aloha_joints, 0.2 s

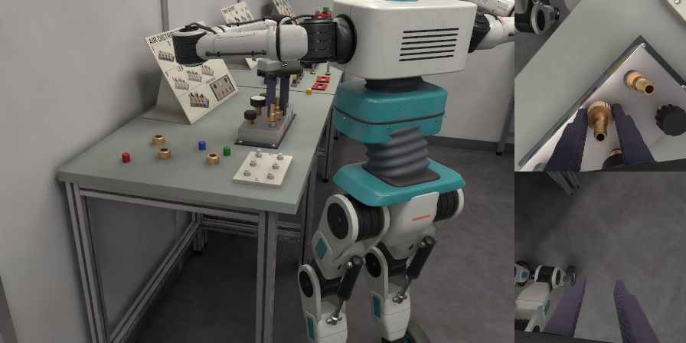R joints 120 92 -99 126 -78 107 39, 299 -399 1028, 0 0 -100, -5 -100 0, 40. L joints 79 57 -79 137 87 -96 -87, 308 203 928, -1 1 -100, -24 97 1, 36. Torso joints 366. Base. Camera -928 835 1390, 82 -38 -43, -41 -91 2
[1.372, 0.993, -1.374, 2.382, 1.524, -1.676, -1.523, 0.28, 2.094, 1.611, -1.725, 2.208, -1.361, 1.876, 0.677, 0.31, 0.366, 0.000, 0.000, 0.000]

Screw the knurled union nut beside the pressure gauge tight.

[1.372, 0.996, -1.370, 2.388, 1.518, -1.677, -1.718, 0.18, 2.094, 1.612, -1.725, 2.209, -1.361, 1.876, 0.678, 0.31, 0.367, 0.000, 0.000, 0.000]
